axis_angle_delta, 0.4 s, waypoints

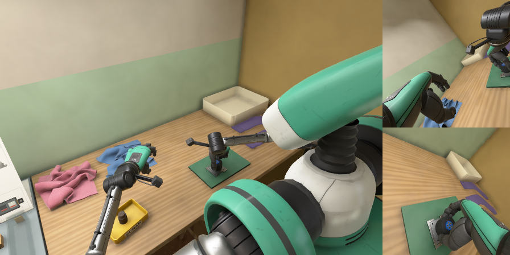R 492 -73 847, 0 -1 -100, 68 -73 1, 38, tips 11 19 124, 24 70 125, 7 75 125, -10 43 56, -22 41 51. L 533 201 963, 43 -38 -81, -60 55 -58, 46, tips 15 -16 124, 24 -77 125, 6 -77 125, -10 -40 66, -22 -39 59. Base. Camera -84 403 1530, 71 -44 -55, -54 -84 -2

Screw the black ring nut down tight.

right position: 0.0 0.0 0.1; gripper: 0.0; thumb: 1.8 4.6 -2.0; index: -0.3 -2.2 -0.7; middle: -0.1 -2.5 -0.9; ring: 0.0 0.0 0.0; little: 0.0 0.0 0.0
left position: 0.0 0.0 0.0; gripper: 4.7; thumb: 0.0 0.1 0.0; middle: 0.0 -0.1 0.0; ring: 0.0 0.0 0.0; little: 0.1 0.0 0.0
base: 0.0 0.0 0.0
